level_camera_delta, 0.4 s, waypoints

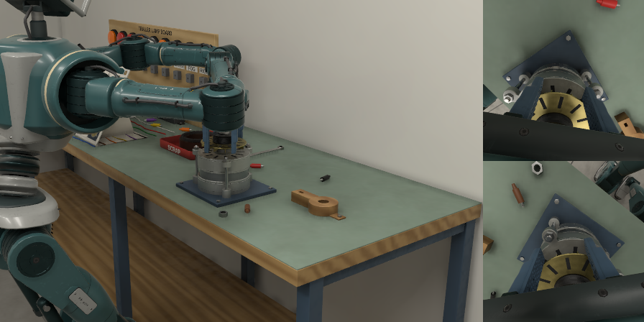R -53 428 1514, 0 100 -3, -99 0 12, 57. L -36 426 1636, 2 100 4, 99 -1 -16, 56. Base. Camera 1412, 0 29 96, 100 0 0

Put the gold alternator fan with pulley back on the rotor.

R501500505504502499499 L498502491496500501499 B500500500
